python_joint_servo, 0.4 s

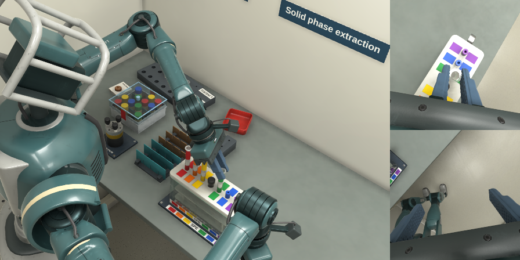R joints 101 77 -80 110 -81 108 -145, 380 -380 277, 0 0 -100, 0 -100 0, 110. L joints 110 14 -103 104 -97 60 55, 455 -68 228, 37 -30 -88, -64 -77 -1, 18. Torso joints 444. Base. Camera 59 -855 1188, 27 68 -68, 95 -32 6
right.servo_j([1.757, 1.344, -1.402, 1.926, -1.408, 1.884, -2.531])
right.gripper.move(0.110)
left.servo_j([1.911, 0.249, -1.798, 1.819, -1.695, 1.048, 0.959])
left.gripper.move(0.018)
torso.move(0.444)
base.move(0.000, 0.000, 0.000)

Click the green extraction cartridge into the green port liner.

right.servo_j([1.758, 1.343, -1.401, 1.925, -1.407, 1.886, -2.531])
left.servo_j([1.912, 0.249, -1.791, 1.808, -1.663, 1.064, 0.937])
left.gripper.move(0.032)
